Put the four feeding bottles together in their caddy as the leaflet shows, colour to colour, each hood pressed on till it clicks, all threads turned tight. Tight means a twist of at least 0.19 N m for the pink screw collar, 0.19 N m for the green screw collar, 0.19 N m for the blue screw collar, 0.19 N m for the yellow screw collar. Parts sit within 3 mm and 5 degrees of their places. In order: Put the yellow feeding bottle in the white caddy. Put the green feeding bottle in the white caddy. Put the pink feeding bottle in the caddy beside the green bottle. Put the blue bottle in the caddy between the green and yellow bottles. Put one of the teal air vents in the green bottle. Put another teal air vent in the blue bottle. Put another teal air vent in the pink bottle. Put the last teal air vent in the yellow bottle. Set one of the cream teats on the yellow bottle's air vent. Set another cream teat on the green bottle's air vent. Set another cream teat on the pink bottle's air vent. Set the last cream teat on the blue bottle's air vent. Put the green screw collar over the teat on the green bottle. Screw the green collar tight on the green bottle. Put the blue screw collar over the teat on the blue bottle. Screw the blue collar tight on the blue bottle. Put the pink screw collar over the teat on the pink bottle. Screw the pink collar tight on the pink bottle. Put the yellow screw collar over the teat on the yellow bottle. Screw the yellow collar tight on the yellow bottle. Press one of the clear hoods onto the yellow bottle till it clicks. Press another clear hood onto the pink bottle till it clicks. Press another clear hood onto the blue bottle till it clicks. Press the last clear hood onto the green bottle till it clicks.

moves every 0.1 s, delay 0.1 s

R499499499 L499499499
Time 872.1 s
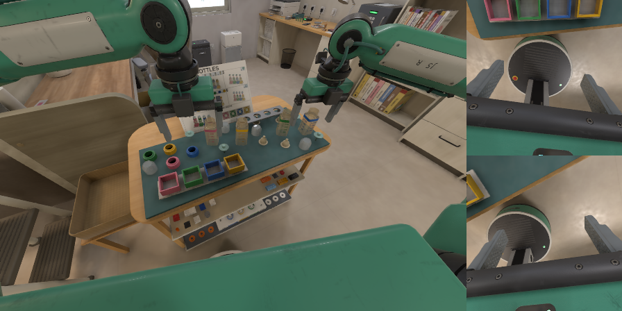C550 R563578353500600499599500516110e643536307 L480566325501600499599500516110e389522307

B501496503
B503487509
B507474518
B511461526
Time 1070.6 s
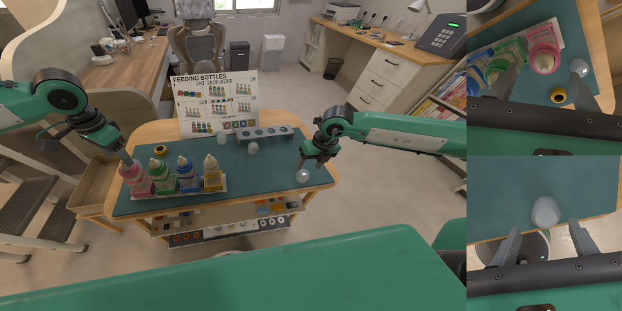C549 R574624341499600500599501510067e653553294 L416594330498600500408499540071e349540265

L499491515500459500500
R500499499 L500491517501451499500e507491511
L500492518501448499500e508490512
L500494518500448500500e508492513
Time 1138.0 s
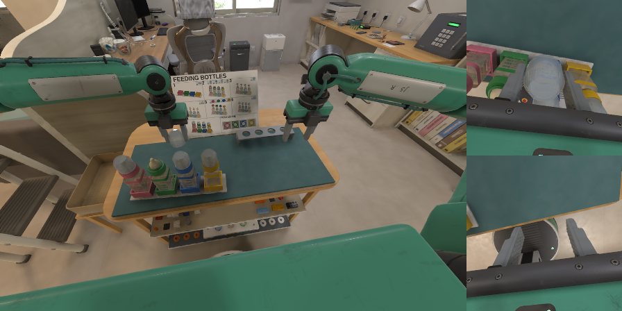C550 R553590347500600500599500511061e640541312 L452595350500600501599500511051e375529299

L469485457
L477493468
L485500480
L493502491
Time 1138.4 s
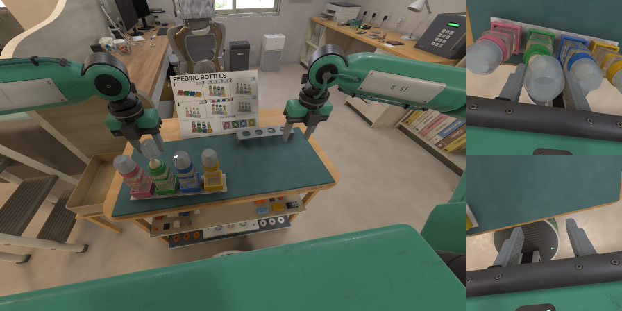C549 R554589347500600500599500511061e640540312 L440589333500600501599500511051e362528283

L498501497500500500500
hold
hold
hold
hold
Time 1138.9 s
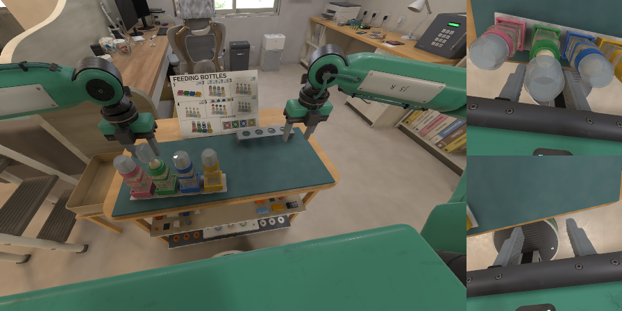C550 R553590347500600500599500511061e640540312 L438590331500600500599500511051e360529281

hold
L501499499
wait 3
L500509500
L500519500
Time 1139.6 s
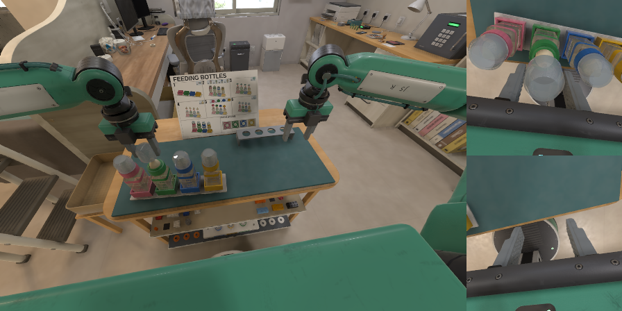C550 R553590347500600500599500511061e640540312 L439590331500600500599500511051e360529281

L500524500e501508505
L500523500
L500517499
L500511499
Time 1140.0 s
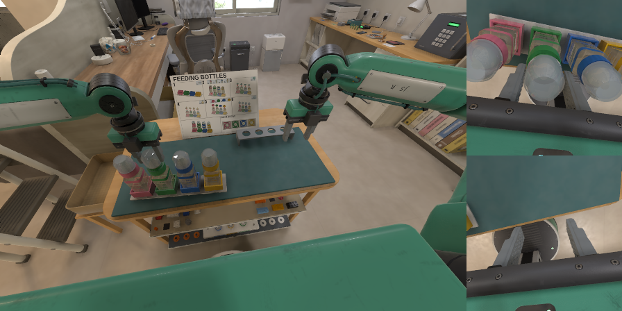C550 R554589347500600500599500510061e640540312 L439599331500600500599500511051e360532283

L500507499
L500510499
L500512499
L500514499
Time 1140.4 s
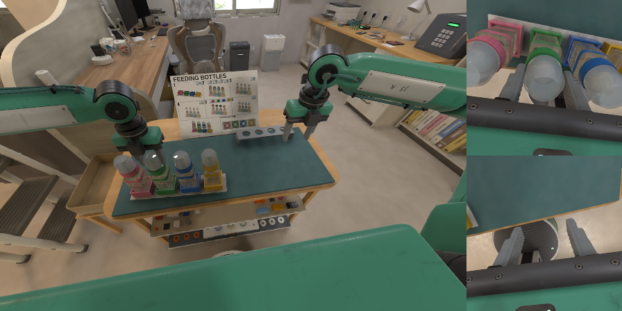C549 R553590347500600500599500511061e640541313 L439601332498600500599502511051e360533284

L499515499
hold
hold
hold
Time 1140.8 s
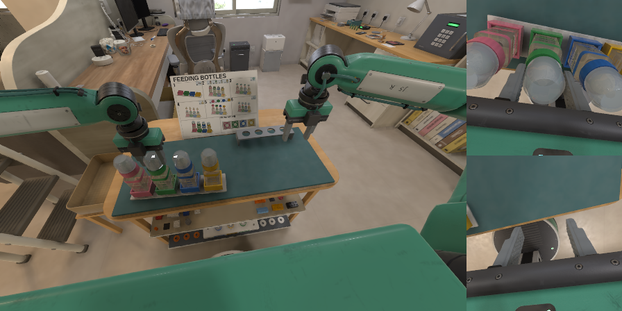C549 R553590347500600500599500510061e639541313 L438602332498600501599502511050e360533285

L500512498
L500514498
hold
hold
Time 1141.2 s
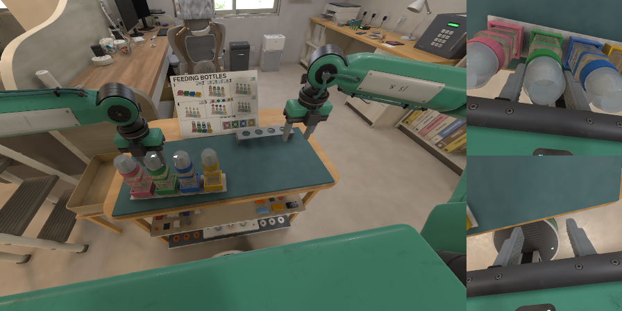C549 R553590347500600500599500511061e639541313 L439603332497600501599502511051e360533285

L499515499
L499517499
hold
hold
hold
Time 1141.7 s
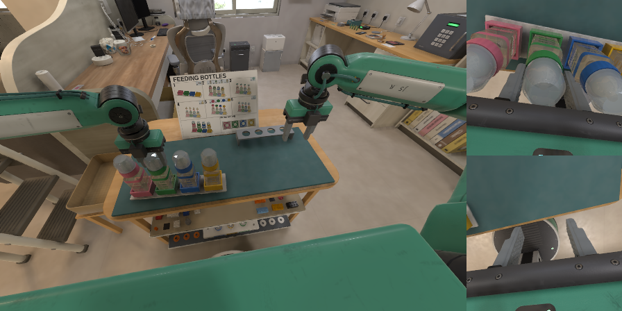C549 R553590347500600500599500511061e639541313 L439604332499600500599501511051e360535284

hold
L500513498
L500515498
hold
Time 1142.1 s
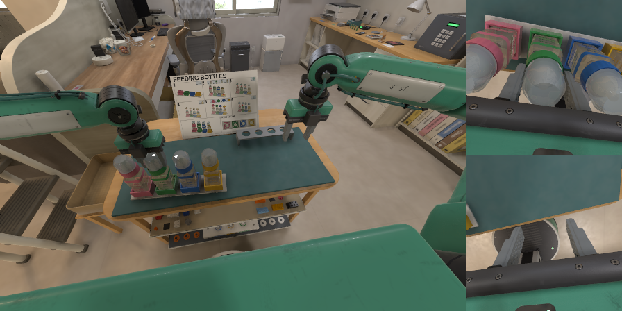C549 R553589347500600500599500511061e639541313 L439604332499600501599500511051e360535285

hold
L499514499
L500509498
L500503498
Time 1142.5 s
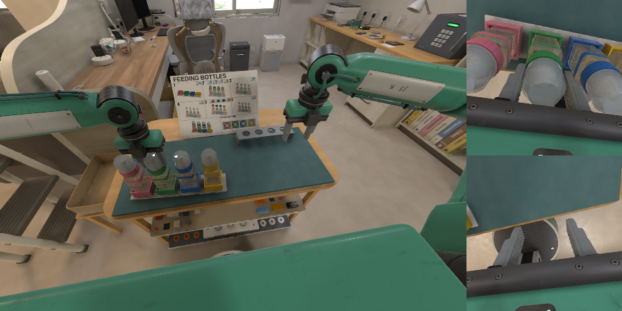C549 R553590347500600500599500511061e639541313 L438604332500600501599500511051e360535285

L500497498
L500491498
L500485498e501491498
L500485498
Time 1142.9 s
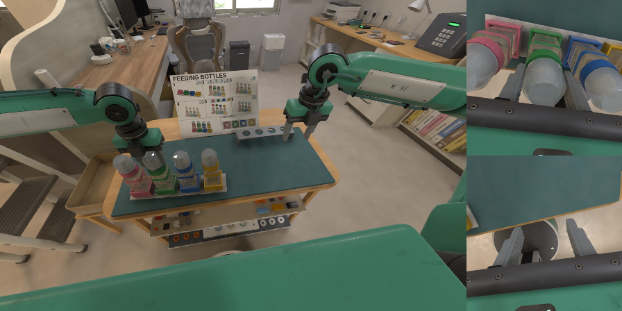C550 R554589347500600500599500511061e640540312 L439602331500600500599500511051e360534283

L500491499
hold
hold
hold
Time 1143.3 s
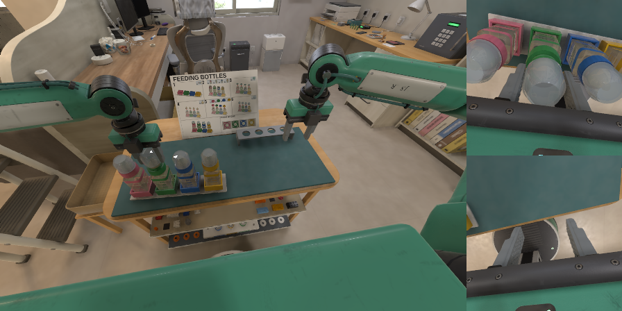C550 R553589347500600500599500511061e640540312 L439599331500600500599500511051e360532283

L500490499
L500481499
L500478499
L500481498
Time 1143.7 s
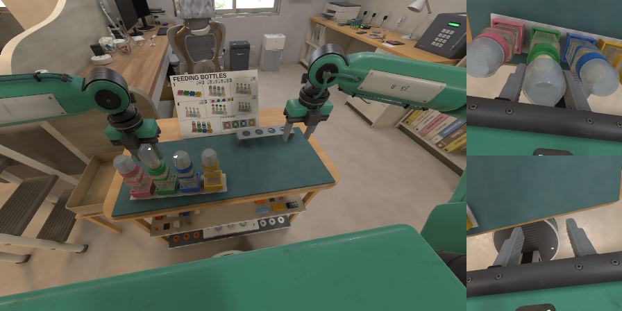C550 R553589347500600500599500511061e640540312 L439594331500600500599500511051e360530282

L500488499
hold
hold
hold
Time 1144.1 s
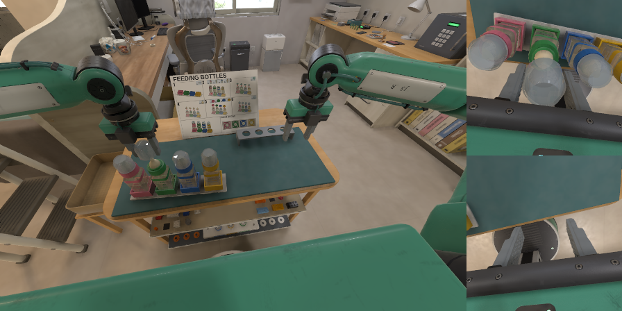C550 R553589347500600500599500511061e640540312 L439590331500600500599500511051e360529281

hold
L500507499499500499500
L500515499498500498500
L500520499
L500520499e500507504
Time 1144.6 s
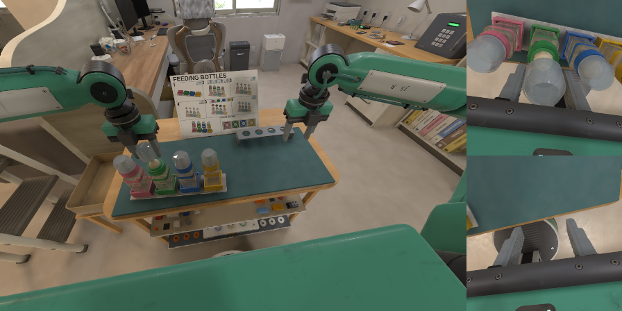C549 R553589347500600500599500511061e640540312 L439593331501600498599499511051e360530282

L500520498e501506504
L500518499e501507504
L500514499e500507503
L499510499
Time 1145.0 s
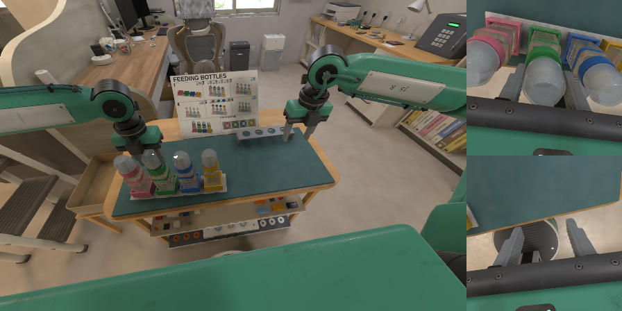C549 R553590347500600500599500511061e640540312 L439602331502600498599499511051e360534283

L500507499
L500509499
L500512499
L500514499
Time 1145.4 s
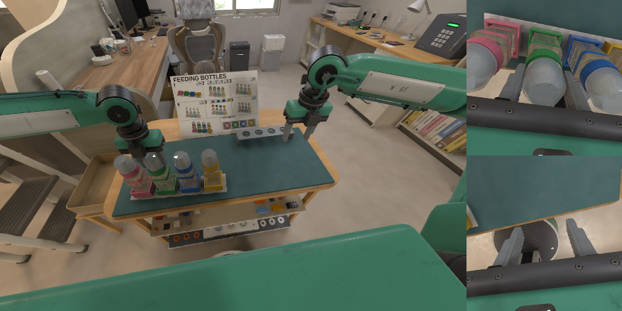C549 R553590347500600500599500511061e640541313 L439604332500600499599500511051e360535284

L500515499
hold
hold
hold
